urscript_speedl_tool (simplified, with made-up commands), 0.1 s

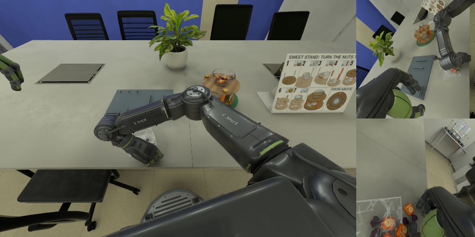R -118 509 202, 0 100 -1, 96 0 -28, 18, tips 17 23 107, 17 70 108, 6 43 74, -10 40 66, -21 39 60. L -407 167 228, 0 100 0, -72 0 -70, 29, tips 15 -25 125, 24 -68 125, 7 -69 125, -10 -40 66, -21 -39 59. Base. Head -16 50. Camera 506, 0 77 64, 100 0 0

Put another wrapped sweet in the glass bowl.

right: speedl(in_tool([0.061, -0.001, -0.001, 0.00, 0.00, 0.00]), a=5)
right: rq_move(207)
right: set_thumb([0.000, 0.000, 0.000])
right: set_index([0.000, 0.000, 0.000])
right: set_middle([0.000, 0.000, 0.000])
right: set_ring([0.000, 0.000, 0.000])
right: set_little([0.000, 0.000, 0.000])
left: speedl(in_tool([0.000, 0.000, 0.000, 0.00, 0.00, 0.00]), a=5)
left: rq_move(178)
left: set_thumb([0.000, 0.000, 0.000])
left: set_index([0.000, 0.000, 0.000])
left: set_middle([0.000, 0.000, 0.000])
left: set_ring([0.000, 0.000, 0.000])
left: set_little([0.000, 0.000, 0.000])
set_base([0.000, 0.000, 0.00])
set_head([0.00, 0.00])
